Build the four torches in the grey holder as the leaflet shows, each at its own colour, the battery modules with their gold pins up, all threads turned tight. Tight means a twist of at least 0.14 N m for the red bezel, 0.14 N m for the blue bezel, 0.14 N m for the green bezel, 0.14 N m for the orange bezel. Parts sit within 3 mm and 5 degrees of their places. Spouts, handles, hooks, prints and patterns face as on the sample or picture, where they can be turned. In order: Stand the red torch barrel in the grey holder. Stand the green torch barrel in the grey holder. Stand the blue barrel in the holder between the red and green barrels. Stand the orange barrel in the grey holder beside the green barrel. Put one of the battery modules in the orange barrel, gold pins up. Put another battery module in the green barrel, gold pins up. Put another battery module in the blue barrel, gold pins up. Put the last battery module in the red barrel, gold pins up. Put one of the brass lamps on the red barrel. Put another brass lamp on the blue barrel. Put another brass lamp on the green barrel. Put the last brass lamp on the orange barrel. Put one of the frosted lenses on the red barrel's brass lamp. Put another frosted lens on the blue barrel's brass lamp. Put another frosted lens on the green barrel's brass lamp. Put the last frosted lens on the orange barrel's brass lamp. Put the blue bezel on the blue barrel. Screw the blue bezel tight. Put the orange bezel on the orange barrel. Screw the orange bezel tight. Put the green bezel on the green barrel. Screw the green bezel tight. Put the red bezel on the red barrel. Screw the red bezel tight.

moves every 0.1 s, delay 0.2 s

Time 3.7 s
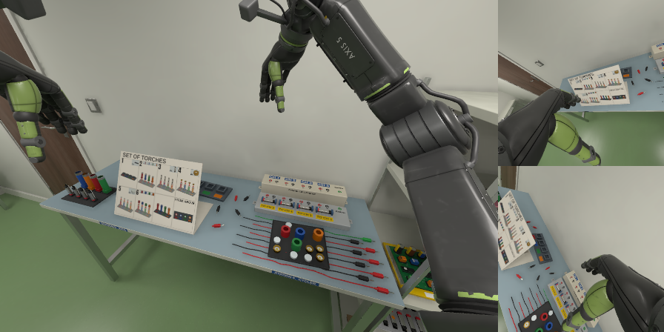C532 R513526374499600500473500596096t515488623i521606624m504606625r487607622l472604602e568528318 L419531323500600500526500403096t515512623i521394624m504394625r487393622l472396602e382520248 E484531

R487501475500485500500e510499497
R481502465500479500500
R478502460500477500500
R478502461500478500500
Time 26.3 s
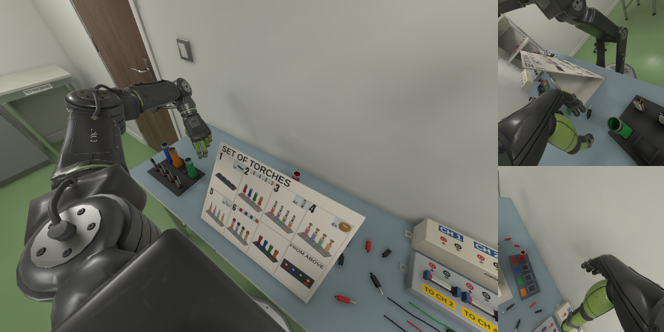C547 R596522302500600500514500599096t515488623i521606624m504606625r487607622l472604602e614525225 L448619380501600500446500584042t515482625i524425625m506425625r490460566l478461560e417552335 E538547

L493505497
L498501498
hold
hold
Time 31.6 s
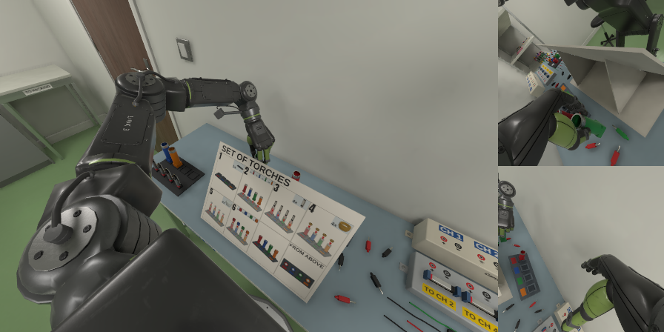C547 R596522302500600500514500599096t515488623i521606624m504606625r487607622l472604602e613525225 L509616364502600501451500587021t516470624i524436625m506432625r490457556l478458551e441547345 E538547

L551502463500505499500e541501503
L553502467500505499500e547504501
L555503472500504498500e552506498
L557503475500503498500e556508494
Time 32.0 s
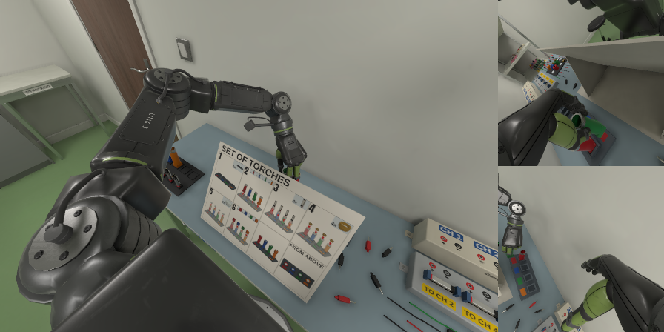C547 R596522302500600500514500599096t515488623i521606624m504606625r487607622l472604602e613524225 L532616347503600501459500591021t516470624i524436625m506432625r490457556l478458551e456547347 E538547

L556504479500503499500e556512489
L551505484500503499500e553513485
L536508489501502498500e539511487
L520508494
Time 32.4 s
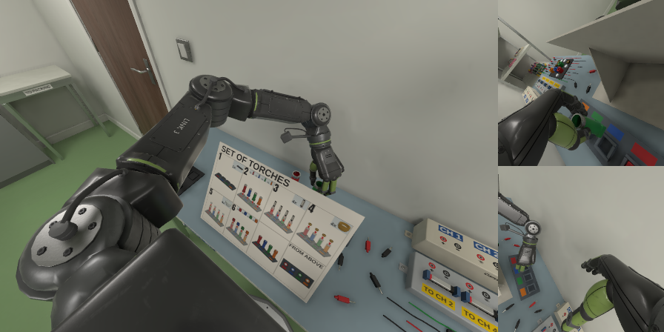C547 R596522302500600500514500599096t515488623i521606624m504606625r487607622l472604602e613525225 L556619336504600500464501593021t516470624i524436625m506432625r490457556l478458551e479550344 E538547

L507505498500501499500
hold
hold
hold
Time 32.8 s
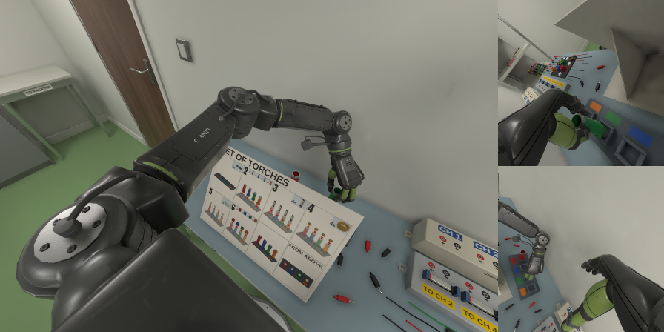C547 R596522302500600500514500599096t515488623i521606624m504606625r487607622l472604602e613525225 L568622333505600501466501594021t516470624i524436625m506432625r490457556l478458551e491554340 E538547

hold
hold
L498499500
hold
L498499500
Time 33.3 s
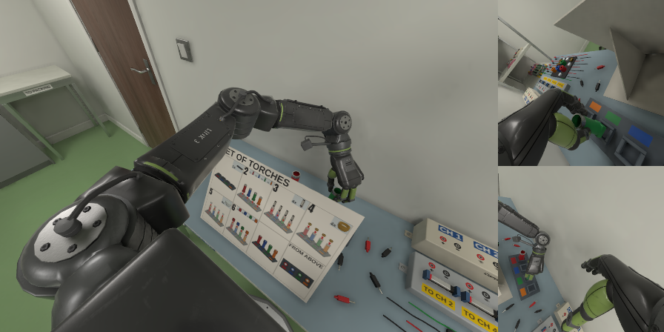C547 R596522302500600500514500599096t515488623i521606624m504606625r487607622l472604602e613525225 L568622333505600500466501594021t516470624i524436625m506432625r490457556l478458551e491554340 E538547

hold
hold
hold
L499501499
L499504499500499501500
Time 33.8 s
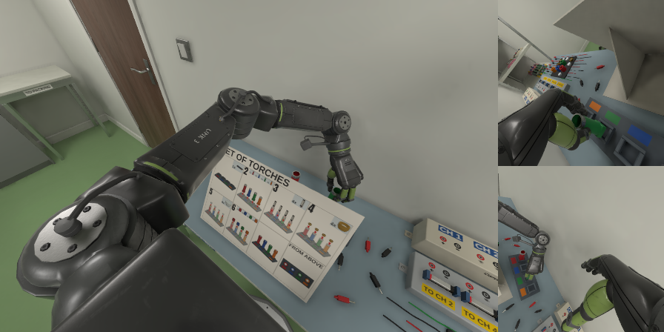C547 R596522302500600500514500599096t515488623i521606624m504606625r487607622l472604602e613525225 L567622333505600500466501594021t516470624i524436625m506432625r490457556l478458551e491554340 E538547

L499506499
L498507499
L499507499
L499506500
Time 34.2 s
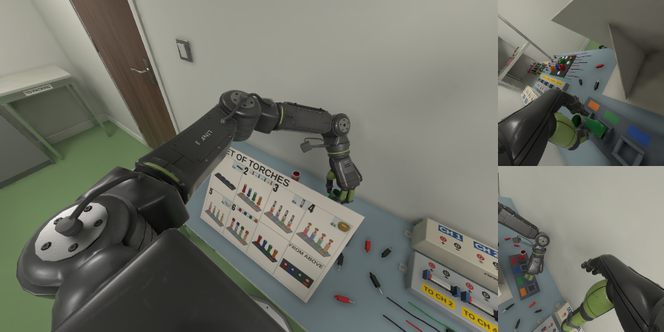C547 R596522302500600500514500599096t515488623i521606624m504606625r487607622l472604602e613525225 L567625333504600500465501594021t516470624i524436625m506432625r490457556l478458551e491555339 E538547

L499506499
L499507499
L499506499
L498504499
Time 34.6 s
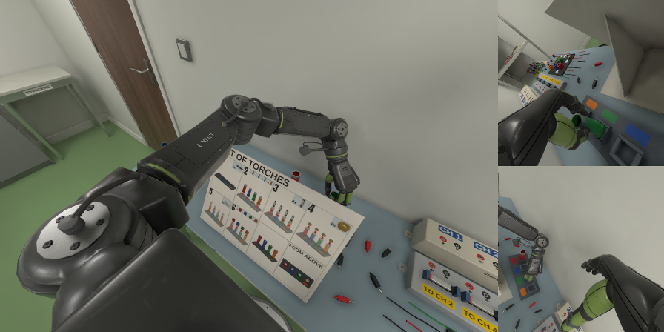C547 R596522302500600500514500599096t515488623i521606624m504606625r487607622l472604602e613525225 L567628333504600500466501594021t516470624i524436625m506432625r490457556l478458551e492558339 E538547

L498502499
hold
hold
Lt501486496i499504499m500510496
